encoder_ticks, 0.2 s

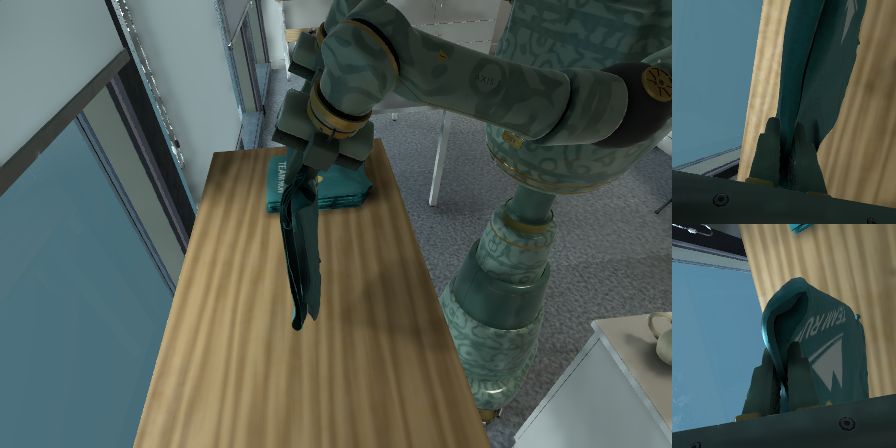R joints 102 -1 -101 55 115 -119 28, 590 -72 1311, 33 -42 -85, -84 29 -46, 8. L joints 83 15 -53 45 102 -96 -61, 668 130 1312, 32 -40 -86, -84 30 -46, 8. Torso joints 560. Base. Camera 765 555 1617, -25 -70 -68, -93 37 -4
3203,2032,903,2674,3354,692,2362,8,2990,2216,1448,2563,3210,953,1359,8,560,0,0,2048

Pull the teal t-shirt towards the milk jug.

3204,2032,902,2675,3355,691,2364,6,2989,2218,1448,2568,3209,953,1360,4,560,13,-3,2051
